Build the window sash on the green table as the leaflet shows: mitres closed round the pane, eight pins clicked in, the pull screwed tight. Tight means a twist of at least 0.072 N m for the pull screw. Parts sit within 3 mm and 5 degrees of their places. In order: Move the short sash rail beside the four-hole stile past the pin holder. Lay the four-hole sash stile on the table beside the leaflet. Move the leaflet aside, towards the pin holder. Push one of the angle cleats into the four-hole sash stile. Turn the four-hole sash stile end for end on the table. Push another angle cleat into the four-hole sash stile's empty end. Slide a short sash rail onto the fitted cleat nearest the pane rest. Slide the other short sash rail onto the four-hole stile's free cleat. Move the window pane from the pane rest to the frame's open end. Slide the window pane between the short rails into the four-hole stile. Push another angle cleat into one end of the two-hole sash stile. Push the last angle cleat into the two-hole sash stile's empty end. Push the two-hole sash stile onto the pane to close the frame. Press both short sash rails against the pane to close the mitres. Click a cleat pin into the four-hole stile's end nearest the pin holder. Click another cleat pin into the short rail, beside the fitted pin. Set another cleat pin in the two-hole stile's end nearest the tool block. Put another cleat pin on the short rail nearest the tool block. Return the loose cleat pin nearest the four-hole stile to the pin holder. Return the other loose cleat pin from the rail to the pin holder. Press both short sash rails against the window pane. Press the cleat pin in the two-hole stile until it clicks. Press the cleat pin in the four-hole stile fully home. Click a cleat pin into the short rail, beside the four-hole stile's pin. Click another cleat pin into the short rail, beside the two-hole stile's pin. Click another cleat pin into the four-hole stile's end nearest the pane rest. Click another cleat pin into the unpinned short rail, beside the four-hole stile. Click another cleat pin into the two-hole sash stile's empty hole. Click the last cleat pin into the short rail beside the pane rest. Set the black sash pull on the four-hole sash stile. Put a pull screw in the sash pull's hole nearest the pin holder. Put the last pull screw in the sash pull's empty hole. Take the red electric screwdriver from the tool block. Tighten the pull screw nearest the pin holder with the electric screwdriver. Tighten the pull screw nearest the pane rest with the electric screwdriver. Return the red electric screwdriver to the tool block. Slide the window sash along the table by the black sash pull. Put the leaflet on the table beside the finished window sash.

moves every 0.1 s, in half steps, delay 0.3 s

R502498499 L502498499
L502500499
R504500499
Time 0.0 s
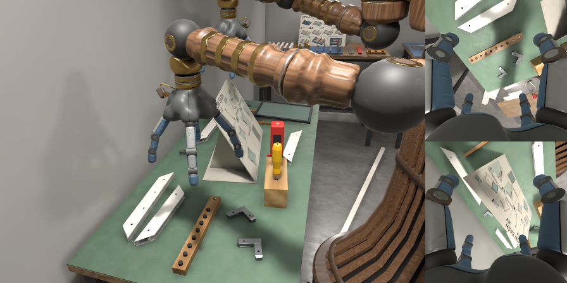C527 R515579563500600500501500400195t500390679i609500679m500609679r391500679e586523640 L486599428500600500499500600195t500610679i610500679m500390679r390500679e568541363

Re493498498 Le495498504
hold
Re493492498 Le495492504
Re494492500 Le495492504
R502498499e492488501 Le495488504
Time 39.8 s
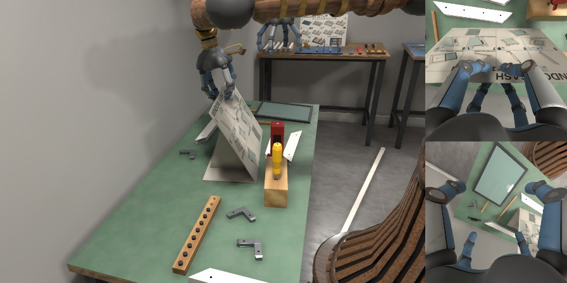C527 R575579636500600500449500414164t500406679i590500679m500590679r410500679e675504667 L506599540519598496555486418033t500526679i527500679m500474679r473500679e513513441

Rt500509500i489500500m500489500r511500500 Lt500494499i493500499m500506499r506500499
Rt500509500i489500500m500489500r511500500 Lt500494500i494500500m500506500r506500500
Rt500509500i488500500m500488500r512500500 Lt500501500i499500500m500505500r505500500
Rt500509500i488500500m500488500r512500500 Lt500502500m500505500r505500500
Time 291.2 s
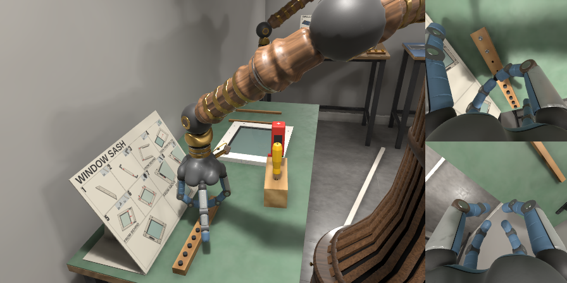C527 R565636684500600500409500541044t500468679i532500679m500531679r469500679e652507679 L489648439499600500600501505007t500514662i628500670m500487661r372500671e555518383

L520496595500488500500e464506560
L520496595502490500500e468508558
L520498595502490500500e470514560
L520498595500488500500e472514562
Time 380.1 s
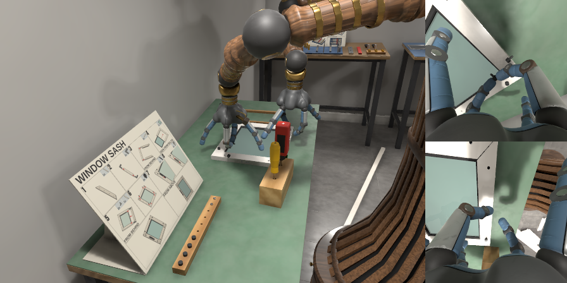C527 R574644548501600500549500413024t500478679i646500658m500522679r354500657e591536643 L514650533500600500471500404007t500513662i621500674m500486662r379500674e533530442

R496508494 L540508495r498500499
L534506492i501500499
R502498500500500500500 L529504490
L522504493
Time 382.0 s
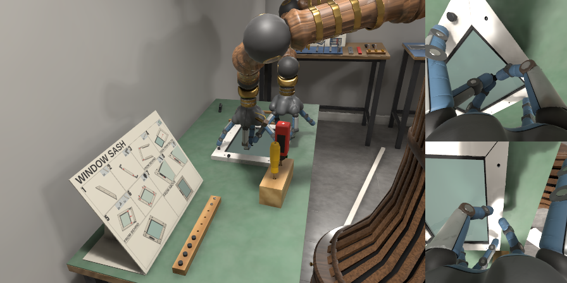C527 R569650548500600500545500411024t500478679i646500658m500522679r354500657e591540642 L530653534500600500469500405008t500513662i625500672m500486662r375500673e534533442

L429484511500556502500e498492524
L430490506500566502500e499498522
L436492504500566502500e500504524
L444494502500562502500e501506518
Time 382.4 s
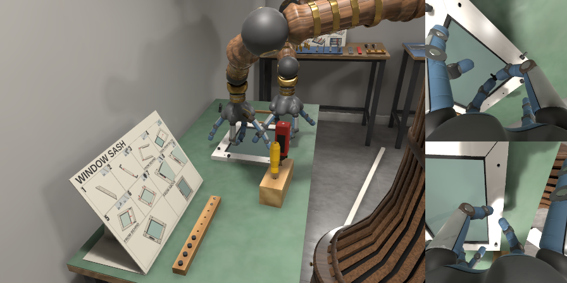C527 R569650548500600500545500411024t500478679i646500658m500522679r354500657e591540642 L518649537500600500454500411008t500513662i625500672m500486662r375500673e533529446

L460500501500546502500e501510518
L476508502500528502500e503512514
L490508501
hold
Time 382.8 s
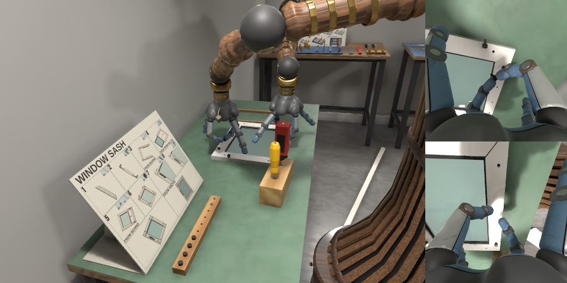C527 R569650548500600500545500411024t500478679i646500658m500522679r354500657e591540642 L504647538500600500417500444008t500513662i625500672m500486662r375500673e533529450

hold
hold
L500510500500502500500
L496520500
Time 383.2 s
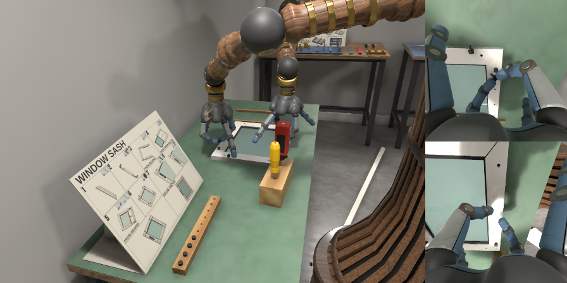C527 R569650548500600500545500411024t500478679i646500658m500522679r354500657e591540642 L500649539500600500411500455008t500513663i625500672m500486662r375500673e533530451

L496522498
L498516498
L502510498
L502506498
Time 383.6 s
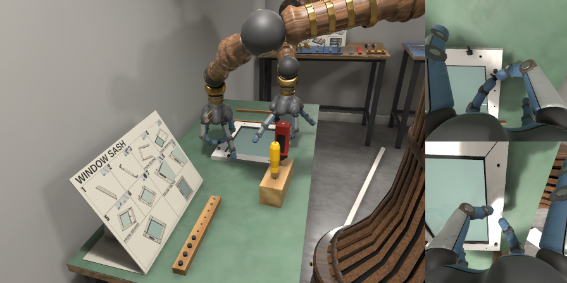C527 R569650548500600500545500411024t500478679i646500658m500522679r354500657e591540642 L500651539500600500410500456008t500513663i625500672m500486662r375500673e533532452

L502506498502500500500
L502506500
hold
hold
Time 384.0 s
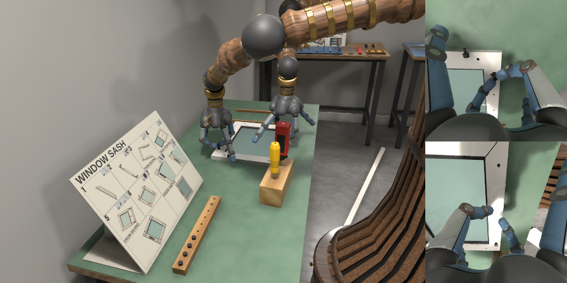C527 R569650548500600500545500411024t500478679i646500658m500522679r354500657e591540642 L499654539500600500410500455008t500513663i625500672m500486662r375500673e534534453

Li501500500m500502499
Lt500499500i501500500m500501500
Lt500501500i499500500m500499500
Lt500502500i499500500
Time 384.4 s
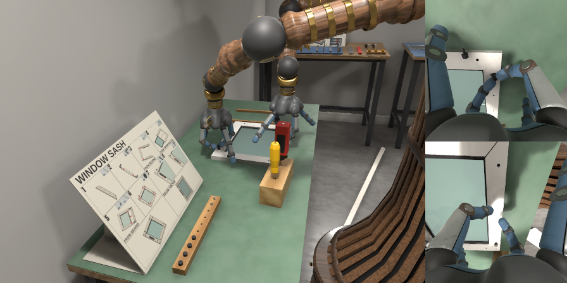C527 R569650548500600500545500411024t500478679i646500658m500522679r354500657e591540642 L499655539500600500410500455007t500513662i625500672m501486662r375500673e534535453

Lt500502500m500498500
Lt500502500m500497500
hold
L502498498t500502500i504500498r496500498
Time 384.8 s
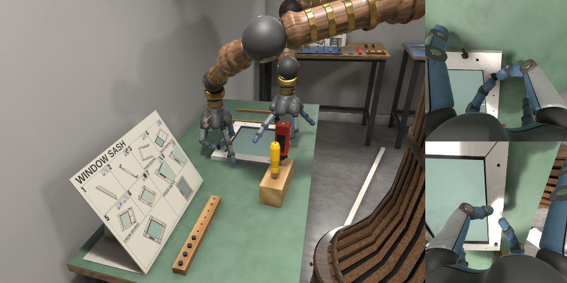C527 R569650548500600500545500411024t500478679i646500658m500522679r354500657e591540642 L499655539500600501410500455009t500515663i625500672m501486662r375500673e534535453

Li511500493m500499501r488500492
Li514500491m499500501r485500489
Li513500490m499500501r486500490
Li510500492r490500492
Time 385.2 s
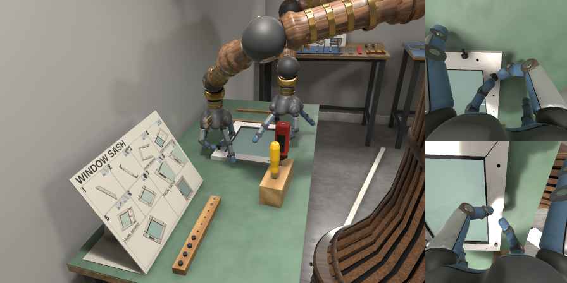C527 R569650548500600500545500411024t500478679i646500658m500522679r354500657e591540642 L499655539500600500410500455014t500517663i626500672m501483662r374500672e534535453

hold
Li504500497r498500498
L504500498
L504502498r497500497
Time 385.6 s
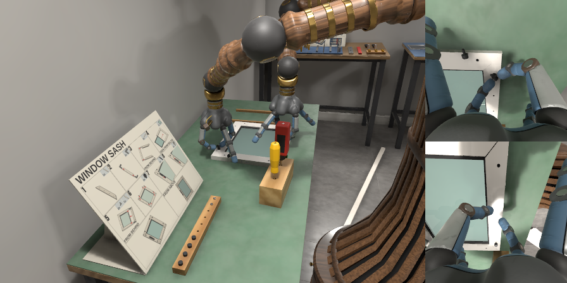C527 R569650548500600500545500411024t500478679i646500658m500522679r354500657e591540642 L499655539500600500410500455016t500518663i641500661m500483663r356500660e534535453

L504504500r495500496
L504504500
hold
hold
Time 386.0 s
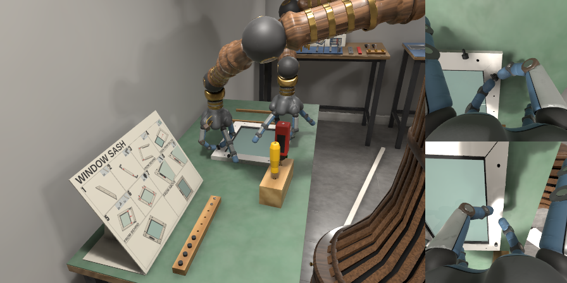C527 R569650548500600500545500411024t500478679i646500658m500522679r354500657e591540642 L499656539500600500410500455016t500518663i646500658m500483663r358500661e534535453

L502498498
hold
Lt500497500m500503500r499500499
Lt500495500m500505500
Lt500495500m500505500
Lt500495500m500500499r498500498
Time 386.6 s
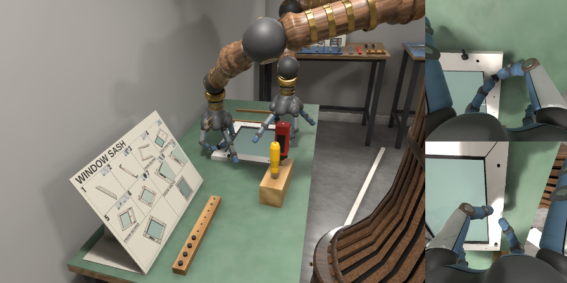C527 R569650548500600500545500411024t500478679i646500658m500522679r354500657e591540642 L499656539500600500410500455015t500518663i646500658m500483663r355500659e534536453

Lt500499499m500502498
Lt500498498i496500503m500506496r501500500
Lt500498497i492500506m500507495r504500504
L502488500i492500506m500507496r506500505e499492508
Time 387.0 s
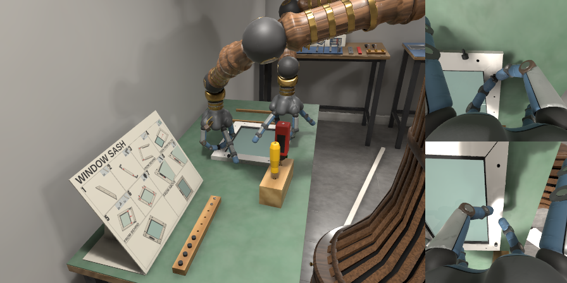C527 R569650548500600500545500411024t500478679i646500658m500522679r354500657e591540642 L499656539500600500410500455008t500512664i646500658m500485664r356500660e534536453

L504476498500498500500i492500506r505500504
L510462497500490500500i492500506m500505497r505500504
L520456497500480500500i492500505r504500503
L538470498500458500500i492500505r503500502
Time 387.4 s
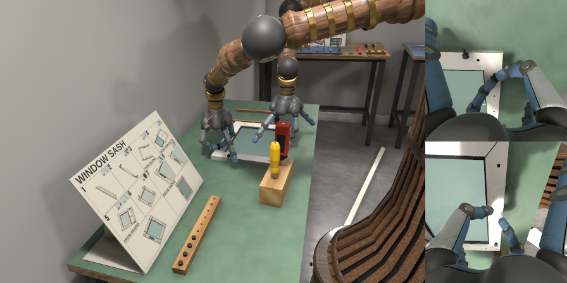C527 R569650548500600500545500411024t500478679i646500658m500522679r354500657e591540642 L499655539500600501411500455007t500513662i638500664m500486662r362500665e534535453

L556492498500438498500i492500505e505524480
L566504496500430498500e514564467
L568506494500428500500i494500504r503500502e516564467
L564508492500442500500e511538479
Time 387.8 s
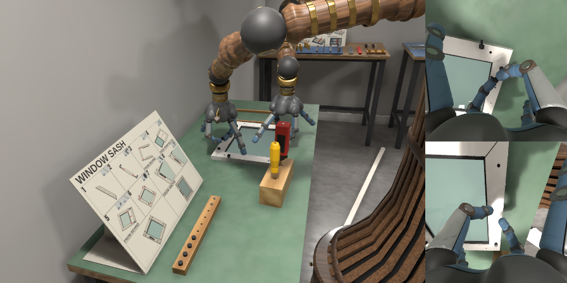C527 R569650548500600500545500411024t500478679i646500658m500522679r354500657e591540642 L505648538499600501424500435007t500513662i628500670m500487662r367500668e533530449

L560510490500462498500e507522488
L551512489500480498500
L541512487
L535510488
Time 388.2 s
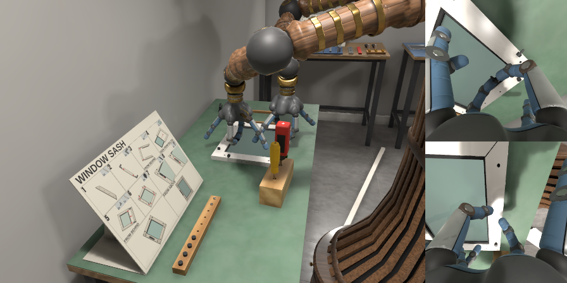C527 R569650548500600500545500411024t500478679i646500658m500522679r354500657e591540642 L519650537500600501463500407007t500513662i622500674m500487662r370500670e535540441

L533508488
L524506493
L512502497
hold
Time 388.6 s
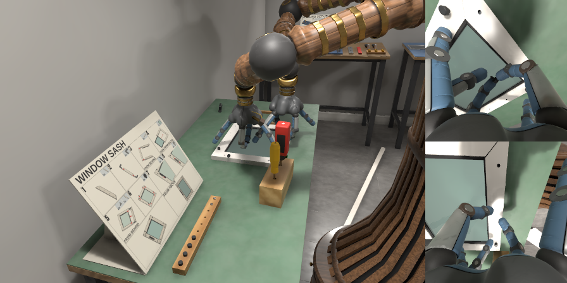C527 R569650548500600500545500411024t500478679i646500658m500522679r354500657e591540642 L528652535500600501468501405007t500513662i621500675m500487662r370500670e537542438

hold
L506498498498498500500
L512496495
L512496495
L510494495
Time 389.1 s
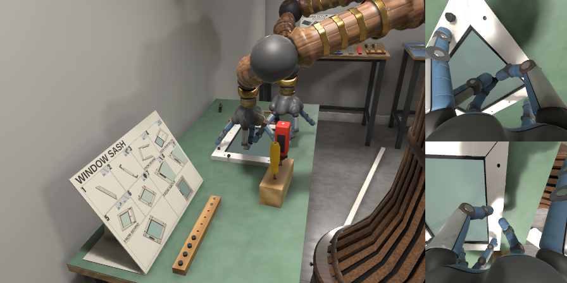C527 R569650548500600500545500411024t500478679i646500658m500522679r354500657e591540642 L530653534500600501468501405007t500513662i621500675m500487662r370500670e537543437

L504492498
L500490500e496492506
L500490500
Rr500501500 L500488500
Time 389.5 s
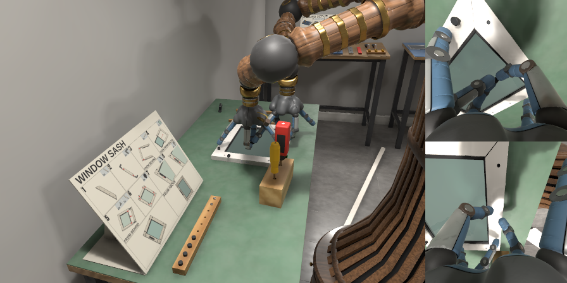C527 R569650548500600500545500411024t500478679i646500658m500522679r354500657e591540642 L532652533500600500469500405007t500513662i621500675m500487662r370500670e537543437

L500488500
Rr501501501 L500488500m501504498r501500500
L500488500
Rr503500502 L502488498m500504498r502500501
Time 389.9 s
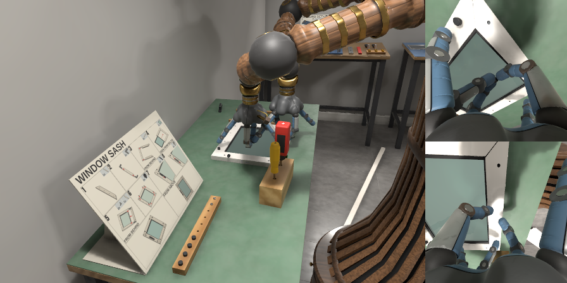C527 R569650548500600500545500411024t500478679i646500658m500522679r353500657e591540642 L532650533500600500469500405007t500513662i621500675m500487662r370500670e537541437

Rr503500503 L504488498r504500502
Rr502499502 L504488500t500497498r505500503
Rr502499502 L502492500
Li502500499m500503498
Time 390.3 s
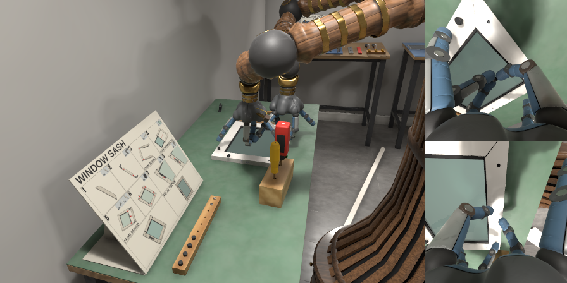C527 R569650548499600500545500411024t500478679i646500658m500522679r353501657e591540642 L532648533500600500469500405007t500513662i621500675m500486663r372500671e536540436

Rr501499501 Li503500498r499500499
Rr500499500 Lm501504497r499500499
Li501500499m501505497r500500499
Li499500500r502500501
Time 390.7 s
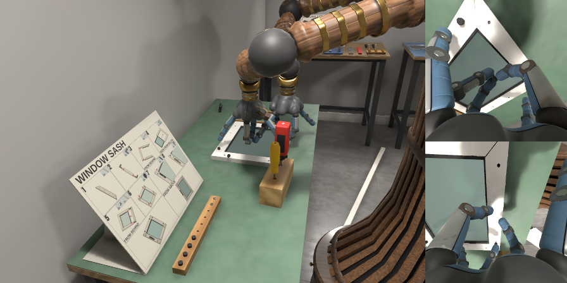C527 R569650548500600500545500411024t500478679i646500658m500522679r355500659e591540642 L532647534500600500469500405007t500513662i622500675m500486663r376500674e536540436

Rr499499499 Li498500501m500505497
L504494498r502500501
L506492498
Rr499499499 L506492498
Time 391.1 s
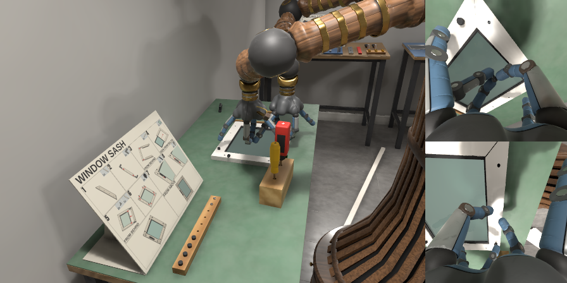C527 R569650548500600500546500411024t500478679i646500658m500522679r355500659e591540642 L532647534500600500469500405007t500513662i623500673m500487663r377500673e536540436

L506492498
Rr499499499 L502492500
L496494502
L488494503
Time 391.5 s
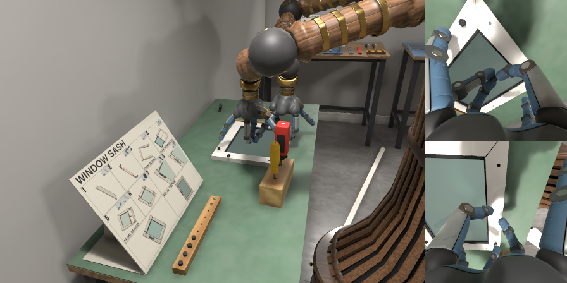C527 R569650548500600500546500411024t500478679i646500658m500522679r355500658e591540642 L532646533500600500469500405007t500513662i622500674m500487663r379500674e536539436

L482492505
L488494503
Rr500501500 L498498500
Lt500498499i501500499m500503499r498500499
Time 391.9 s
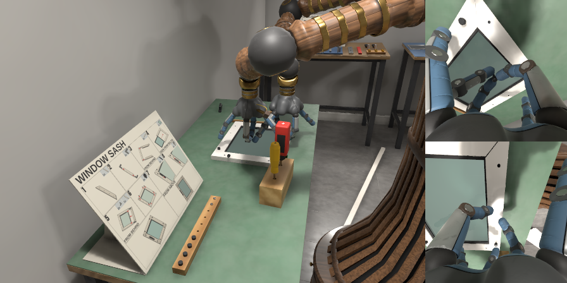C527 R569650549500600500545500411024t500478679i646500658m500522679r354499657e591540642 L531645534500600500469500405006t500513662i622500674m500487663r379500674e536539436

Li505500498m500502499r495500498
Li507500496r493500496
Li506500496r494500496
L498496500500498500500i504500497r495500497
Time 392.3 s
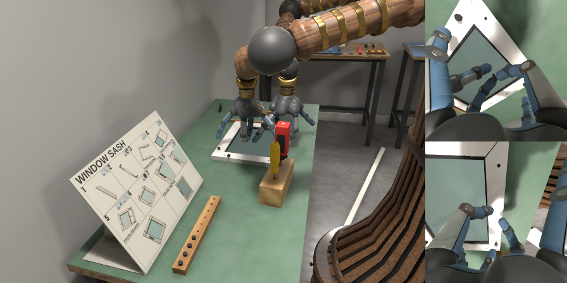C527 R569650548500600500545500411024t500478679i646500658m500522679r354500657e591540642 L529644534500600500469500405006t500513662i622500674m500487663r378500674e536539436

L482488501e497490508
L468480498500494500500
L466476470500482500500
L470476438500470502500
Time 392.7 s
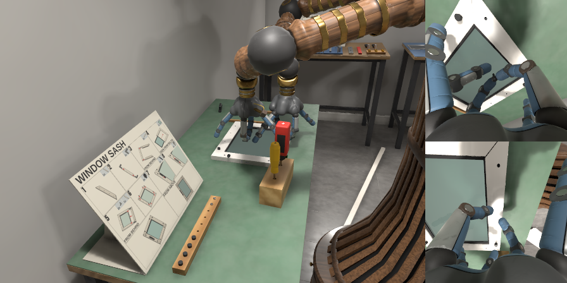C527 R569650548500600500545500411024t500478679i646500658m500522679r354500657e591540642 L529644534500600500469500405007t500513663i629500670m500486663r371500670e536538436

L471476420500462502500e510486433
L473476418500460500500e514486431
L473478418500462500500m500504497e518490431
L473482418500462500500i499500501m500505497r502500501e520494435
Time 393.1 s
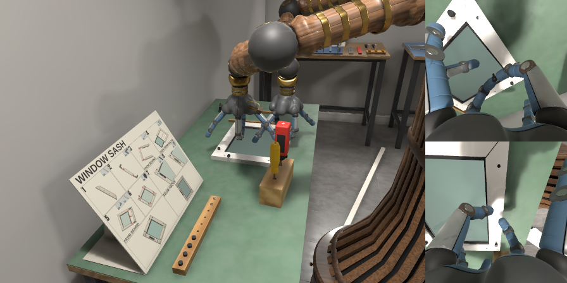C527 R569650549500600500545500411024t500478679i646500658m500522679r354500657e591540642 L521640528500600500482500402007t500513663i630500669m500486663r369500669e536536430

L473486418500462500500t500497498i497500502r504500502e522494436
L471488418500462500500i495500503m500505497r505500503e522494442
L471490418498460498500i494500503r505500503
L473492418498460498500i495500503r505500503
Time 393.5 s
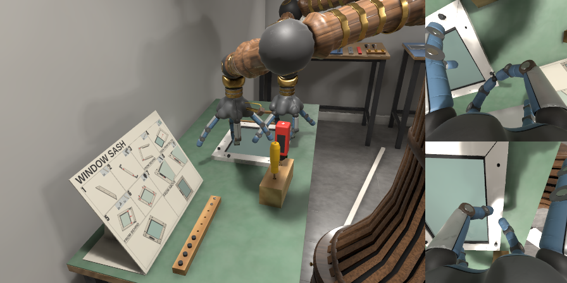C527 R569650548500600500545500411024t500478679i646500658m500522679r354500657e591540642 L515635510500600500513500401007t500513663i630500669m500487663r369500669e540532413

L473494418500462500500i496500502r504500502
L473498418500464502500e527498452
L473502418498466500500e525496458
L473504418498468500500e526502462
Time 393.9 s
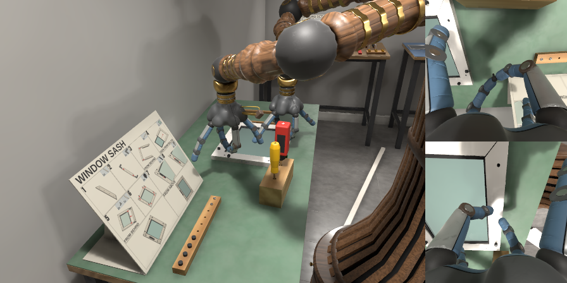C527 R569650548500600500545500411024t500478679i646500658m500522679r354500657e591540642 L508633491500600500542500409006t500513663i624500673m500487663r375500673e546531399

L473506420500472500500e528506462
L473510420500476502500e526506466
L473514422498482502500t500498499i501500500m500503498r499500500e524508472
L473520422498488500500i505500498r496500498e521510479
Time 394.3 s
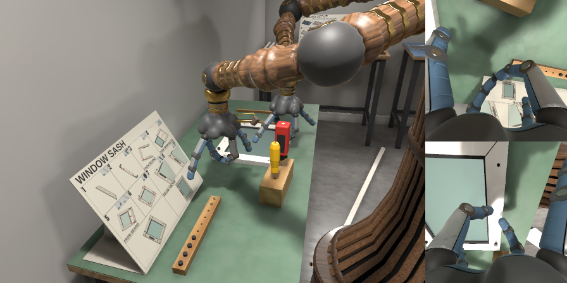C527 R569650548500600500545500411024t500478679i646500658m500522679r354500657e591540642 L501634472500600500565499424006t500513663i622500674m500487663r378500674e553531388

L473524422500494500500i506500497r494500497e519512481
L473526424i506500496r494500496e519516483
L475528425498498502500i505500497r495500497e515512487
L478532429e513514491
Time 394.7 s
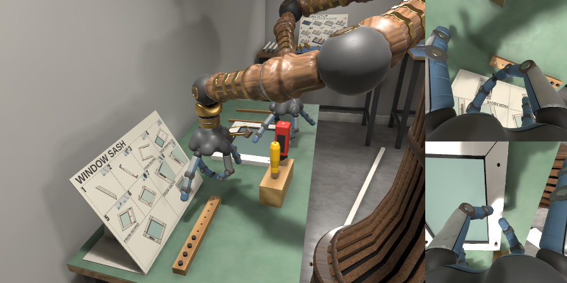C527 R569650548500600500545500411024t500478679i646500658m500522679r354500657e591540642 L495637454500600500575500434006t500513663i624500673m500487663r377500673e560533380

L485536451500500500500e506522502
L494536476
L499522492
L500504498498500502500
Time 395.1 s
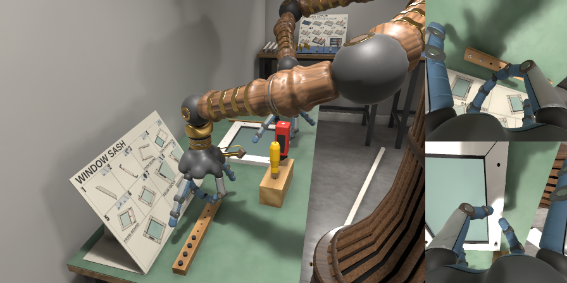C527 R569650548500600500545500411024t500478679i646500658m500522679r354500657e591540642 L489644437500600500576500435006t500513663i630500669m500487663r370500670e564535376

hold
hold
L504498502r499500499
hold
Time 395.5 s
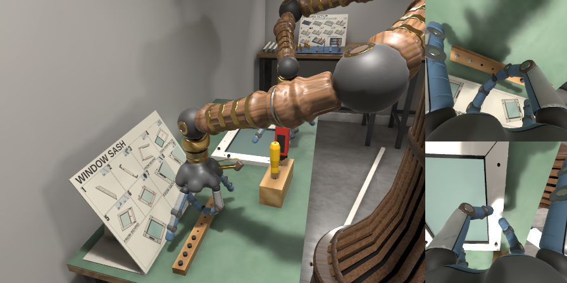C527 R569650548500600500545500411024t500478679i646500658m500522679r354500657e591540642 L487650434500600500576500435006t500513663i631500669m500487663r370500669e565538376

hold
hold
hold
hold
L502496504
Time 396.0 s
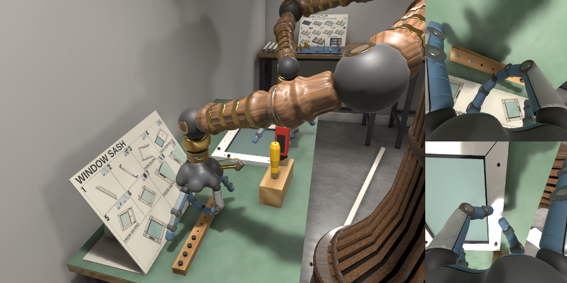C527 R569650548500600500545500411024t500478679i646500658m500522679r354500657e591540642 L487650434500600500576500435006t500513663i631500669m500487663r369500668e565538376

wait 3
L500510502
L498524504
L500526504
L500518502
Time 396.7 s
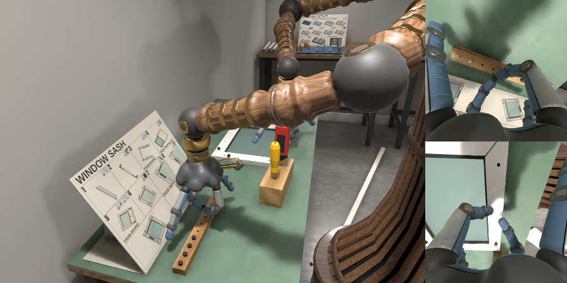C527 R569650548500600500545500411024t500478679i646500658m500522679r354500657e591540642 L487650434500600500576500435006t500513663i631500669m500487663r369500668e565538376

L502510502
L504506502
L502502500
hold
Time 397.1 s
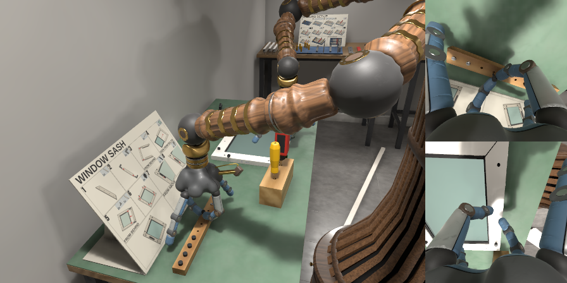C527 R569650548500600500545500411024t500478679i646500658m500522679r354500657e591540642 L487655434500600500576500435006t500513663i631500669m500487663r369500668e564542378

hold
hold
L504498500
L504498498
